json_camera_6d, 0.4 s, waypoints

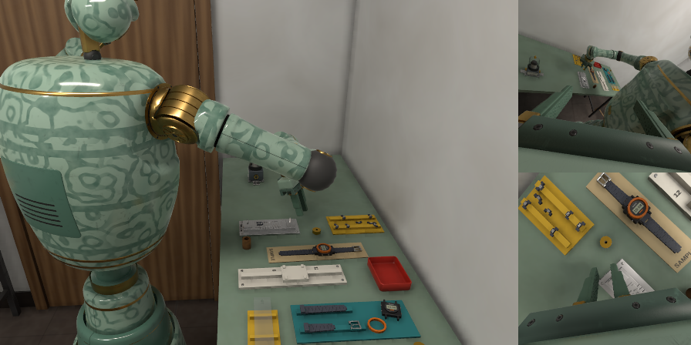R 131 114 1233, 28 92 26, -48 37 -79, 22. L -443 -302 1278, 81 49 -33, -39 1 -92, 110. Base. Camera 1499, 0 -90 -43
{"right": {"position": [0.131, 0.114, 1.233], "rotation": [0.828, -0.097, -0.552, -0.484, 0.372, -0.792], "gripper": 0.022}, "left": {"position": [-0.443, -0.302, 1.278], "rotation": [0.449, -0.870, -0.202, -0.387, 0.014, -0.922], "gripper": 0.110}, "base": [0.000, 0.000, 0.000]}

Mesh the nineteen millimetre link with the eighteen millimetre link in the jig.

{"right": {"position": [0.218, 0.111, 1.237], "rotation": [0.599, 0.175, -0.781, -0.793, 0.264, -0.549], "gripper": 0.022}, "left": {"position": [-0.443, -0.302, 1.278], "rotation": [0.450, -0.870, -0.202, -0.388, 0.014, -0.922], "gripper": 0.110}, "base": [0.000, 0.000, 0.000]}
